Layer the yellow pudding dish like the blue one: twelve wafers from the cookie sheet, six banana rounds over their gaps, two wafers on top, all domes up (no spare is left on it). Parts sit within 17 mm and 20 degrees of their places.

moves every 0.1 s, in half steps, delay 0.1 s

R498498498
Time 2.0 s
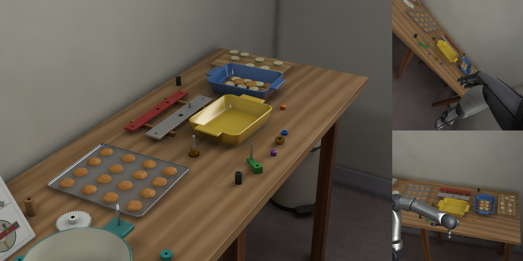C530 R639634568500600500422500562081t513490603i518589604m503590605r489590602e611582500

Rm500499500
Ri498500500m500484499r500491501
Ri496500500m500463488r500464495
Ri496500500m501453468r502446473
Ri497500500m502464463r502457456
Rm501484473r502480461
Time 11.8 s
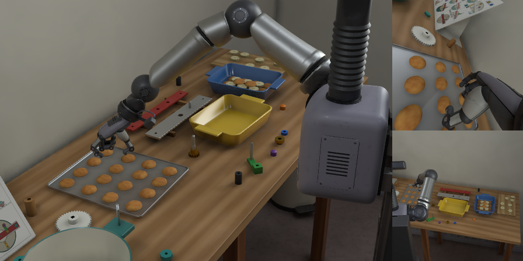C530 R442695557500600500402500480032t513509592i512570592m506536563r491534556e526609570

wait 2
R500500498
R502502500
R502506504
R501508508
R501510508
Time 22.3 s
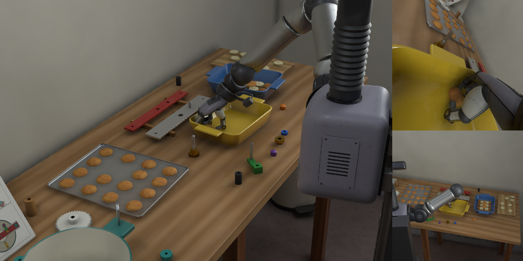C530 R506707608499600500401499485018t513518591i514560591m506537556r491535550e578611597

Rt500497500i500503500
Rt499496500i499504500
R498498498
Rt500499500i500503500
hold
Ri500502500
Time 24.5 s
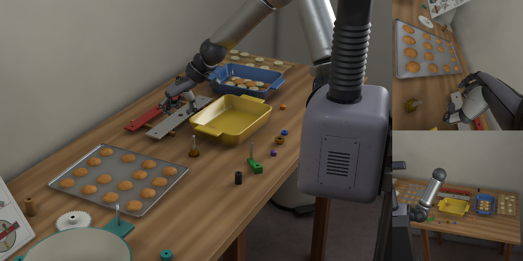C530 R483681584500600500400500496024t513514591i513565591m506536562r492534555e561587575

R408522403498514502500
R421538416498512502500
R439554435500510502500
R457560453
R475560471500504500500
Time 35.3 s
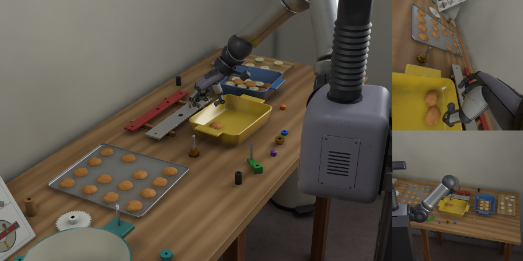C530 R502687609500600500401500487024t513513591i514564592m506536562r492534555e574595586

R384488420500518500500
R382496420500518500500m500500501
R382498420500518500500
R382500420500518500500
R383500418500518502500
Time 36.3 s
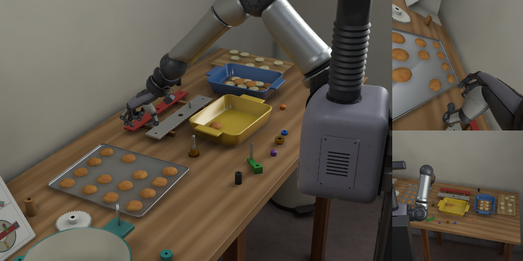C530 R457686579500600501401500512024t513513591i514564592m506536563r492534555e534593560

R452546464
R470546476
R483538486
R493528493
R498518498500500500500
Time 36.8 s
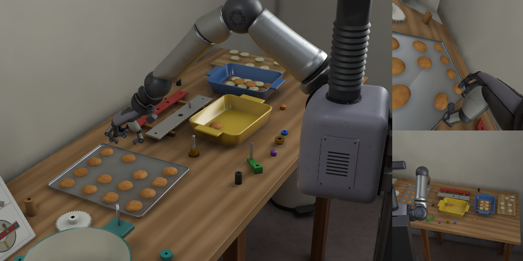C530 R448695573500600500401500515024t513513591i514564592m506536563r492534555e525601555

R500508498
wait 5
R502498498
hold
hold
R504506498t499495501i499506501
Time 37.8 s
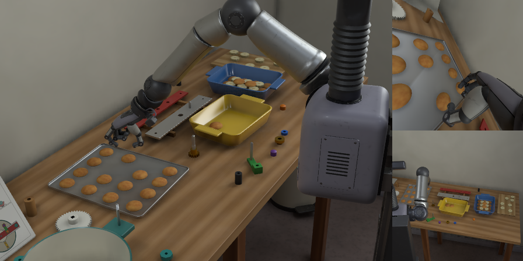C530 R448697573500600500401500515024t513513591i514564592m506536563r492534555e524602556

R504516498
R506530499
R506538499
R506542499
R504540498
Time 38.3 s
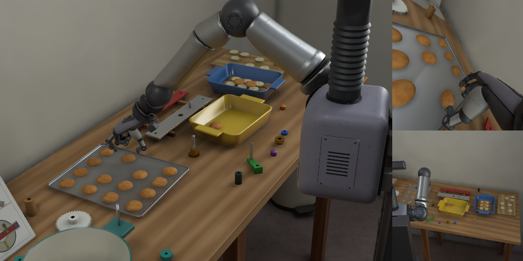C530 R449702573500600500401500515032t513509592i513570593m506536563r492534555e523604559

R502532498
R502524498
R502514498
hold
hold
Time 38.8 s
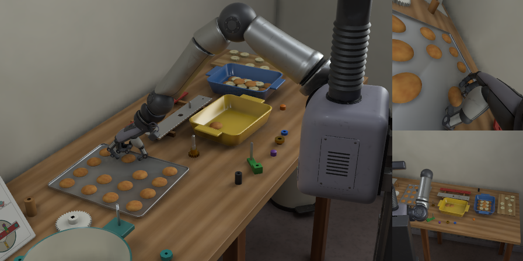C530 R449707573500600500401500515032t512509591i513570592m506536563r492534555e522609563

hold
Rt501505499i500495499
hold
hold
Rt501505500i501495500
hold
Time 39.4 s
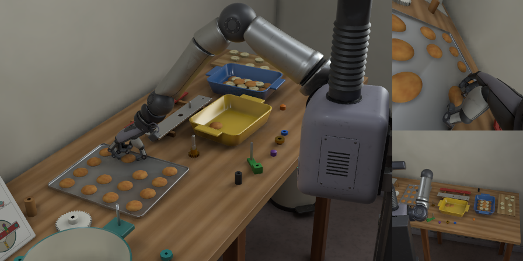C530 R449707573500600500401500515025t513513590i513566591m506536563r492534555e522609563

Ri500495500
Rt500502500i500495500
Rt499499500i500499500m500500499
Rt499500500i500498500m500500498r500500498
Rm500500497
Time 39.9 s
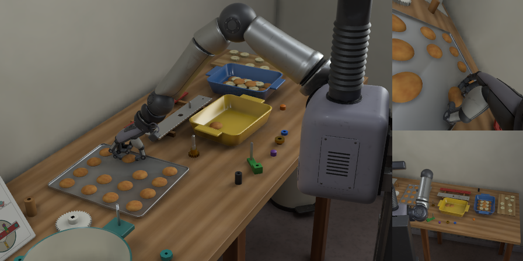C530 R449707573500600500401500515021t513515591i514562591m506536562r492534555e522609563

Rt500503499i500497499m500500497r500500497
Rt501504499m500500497
Ri500497500m500500497r500500498
Rr500500498
Rm500501498r500501498
hold
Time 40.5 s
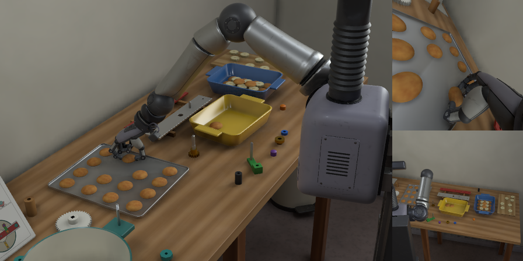C530 R449707573500600500401500515020t514516590i514561591m506536557r492534551e522609563

R500498498
R500488498
R500474498i501496500
R502454498
R508436503
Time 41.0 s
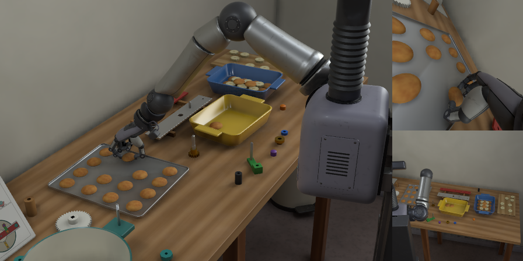C530 R449705573500600500401500515019t514517590i514561592m506537556r492535550e523608562

R519416510500498500500
R534406522500494500500
R560410541500492500500
R584424558500488500500
R605450570500486500500
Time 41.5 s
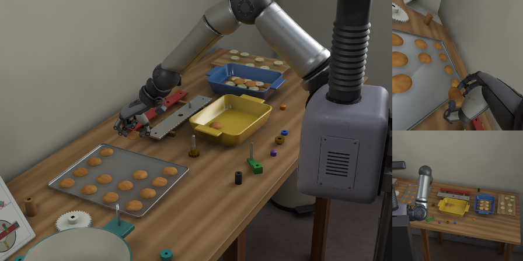C530 R455689577500600500401500512019t514517590i514560592m506537556r492535550e530597559

R614472577500484500500e602472574
R620488580500484500500
R620496580500484500500
R620500580500484498500
R620500580500484498500
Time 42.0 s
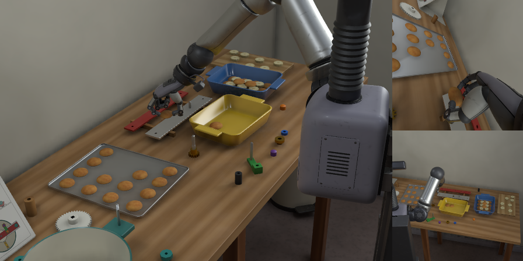C530 R478684594499600500400499501019t514517590i514560592m506537556r492535550e551591574

R620500580500484498500
R618500580500484498500t500502500i500496498
R614502577500484498500
R608506573500486500500e568516524
R595512565500488500500e546516517
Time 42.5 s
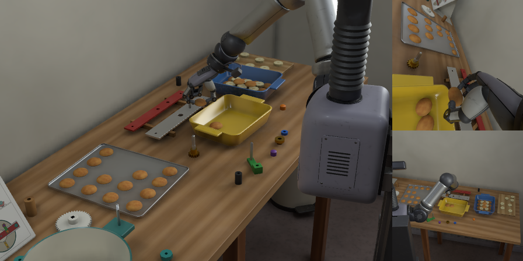C530 R501685611500600500400500490019t514517591i514560591m506537556r492535550e570593584

R582518556500492500500e525512513
R563524544500494498500e507512513
R547530532e497514512
R530530520i500498499e493514511
R517526510e491512509
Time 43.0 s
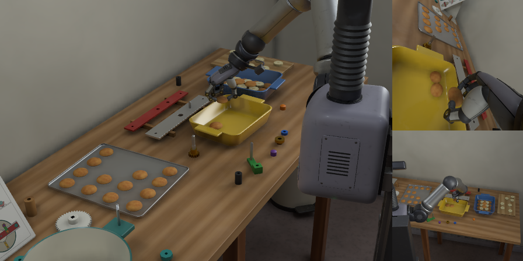C530 R516689621500600500401500485018t514517591i514559591m506537556r492535550e576596587

R508516503m500499501e491508507
R502508500
hold
hold
hold
hold
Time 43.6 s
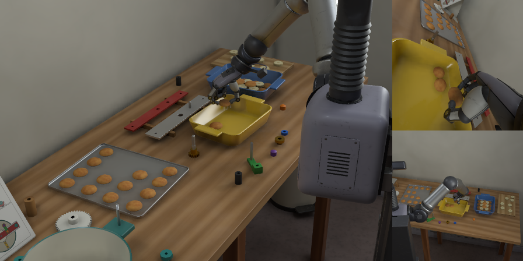C530 R517692622500600500401500485018t514518591i514560591m506536557r492535550e574597588

hold
R498498498
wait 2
R498510498
R498522498
R496542498
R496554500
R496560500
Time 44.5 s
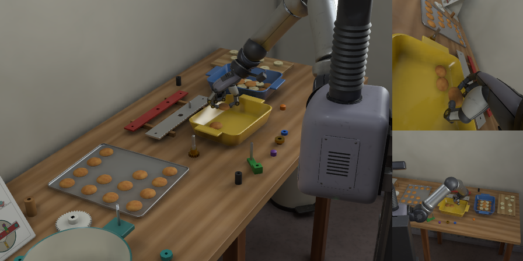C530 R517696622500600500401500485018t514518591i514560591m506536557r492535550e574599590

R498556498
R500546498
R500532498
R500518498
R500508498
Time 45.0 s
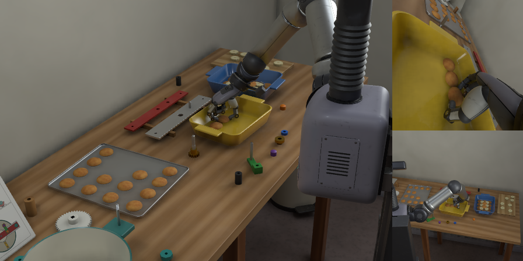C530 R516706622500600500401500485018t514518591i514560591m506536557r492535550e574607595

hold
hold
Rt500501500i500498500
R500498498i500499500
R500496498t500499500i500501500
R498494498t500497500i500502500
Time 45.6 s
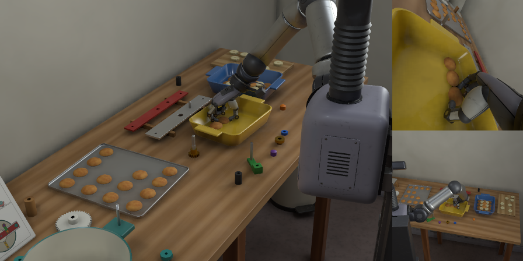C530 R516707622500600500401500485018t514518591i514560591m506536557r492535550e575607595

R498484498t500496500i500503500
R500470498i500503500
R500450498m500500502r500500502
R498432496m500500503r500499503
R493410489t499500500m500500504r500499504e489438452
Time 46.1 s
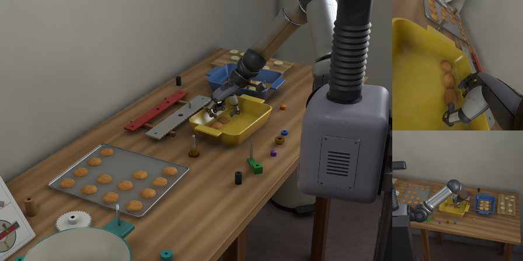C530 R516702622500600500401500485024t514514591i514564591m506536558r492535551e575605594

R482396478e473426437
R461400453m500500502r500500502e464424427
R438416424500502500500e462434427
R421444402r500500501e461450437
R412468391m500500501e460464449
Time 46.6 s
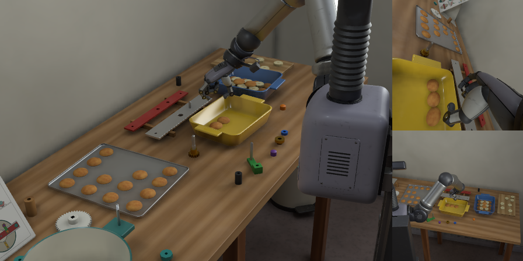C530 R510684615500600500401500486024t513514591i514564591m506536562r492534555e570591582

R406486387500502500500e454476459
R403496382e452484462
R403498382e448490464
R403498380500502502500e442494461
R403498382e438496459
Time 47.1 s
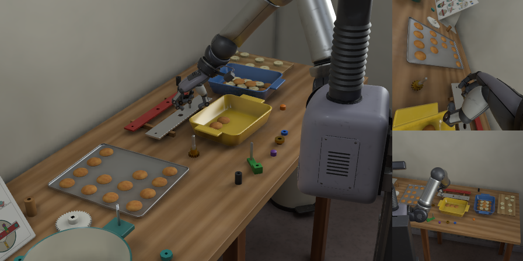C530 R491681592500600501401500487024t513514591i514564591m506536562r492534555e561586572

R403500380e435500456
R403500380498502500500e431504450
R405502382e426506441
R408510387500502500500e424514441
R416524394500502502500e425524449
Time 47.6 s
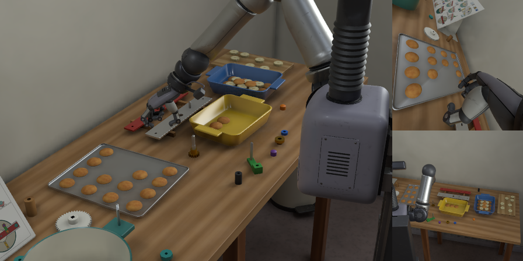C530 R472681568500600500401500488024t513514591i514564591m506536562r492534555e547585561

R428542411500502502500e433536474
R443556431
R463562455
R479560473
R489548487
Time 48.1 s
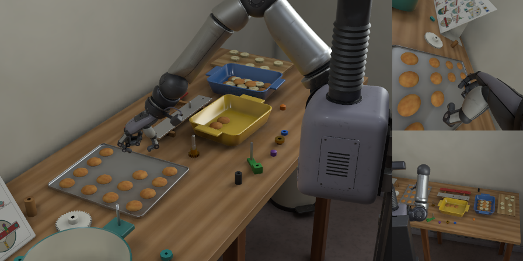C530 R459691553500600500401500489024t513514591i514564591m506536562r492534555e534592556

R497534492
R498520496
hold
hold
hold
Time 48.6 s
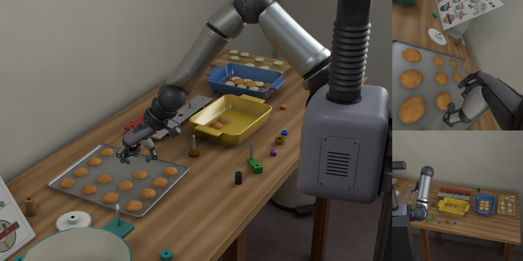C530 R458697552500600500401500489024t513514591i514564591m506536562r492534555e531598563

hold
R502506498t500495501i499506501
R502516498
R504530498
R502540498
R502544498
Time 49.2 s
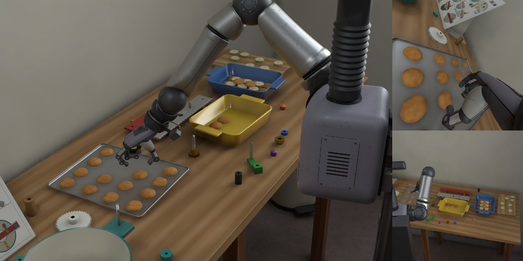C530 R459699552500600500401500489031t513509592i513570592m506536562r492534555e531600565

R502542498
R502532498
R502522498
R500512498
hold
